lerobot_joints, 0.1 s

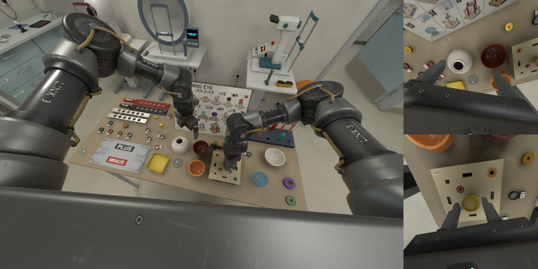R joints 79 12 -116 111 -67 -20 100, 380 -106 923, 0 0 -100, 100 -3 0, 50. L joints 99 8 -127 95 -54 6 134, 515 105 1007, 0 0 -100, -67 -75 -1, 110. Torso joints 900. Base. Camera 120 5 1583, 54 4 -84, 7 -100 0
{"right_j1.pos": 79.2, "right_j2.pos": 12.1, "right_j3.pos": -116.4, "right_j4.pos": 111.5, "right_j5.pos": -66.7, "right_j6.pos": -20.3, "right_j7.pos": 99.6, "right_grip.pos": 45, "left_j1.pos": 99.0, "left_j2.pos": 7.8, "left_j3.pos": -127.1, "left_j4.pos": 94.7, "left_j5.pos": -53.8, "left_j6.pos": 5.8, "left_j7.pos": 134.2, "left_grip.pos": 100, "t1.pos": 900.3, "forward.pos": 0.0, "left.pos": 0.0, "turn_left.pos": 0.0}

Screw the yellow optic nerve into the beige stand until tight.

{"right_j1.pos": 80.8, "right_j2.pos": 11.4, "right_j3.pos": -119.0, "right_j4.pos": 111.6, "right_j5.pos": -64.1, "right_j6.pos": -19.4, "right_j7.pos": 68.3, "right_grip.pos": 45, "left_j1.pos": 98.9, "left_j2.pos": 7.8, "left_j3.pos": -127.1, "left_j4.pos": 94.7, "left_j5.pos": -53.8, "left_j6.pos": 5.8, "left_j7.pos": 134.1, "left_grip.pos": 100, "t1.pos": 900.5, "forward.pos": 0.0, "left.pos": 0.0, "turn_left.pos": 0.0}
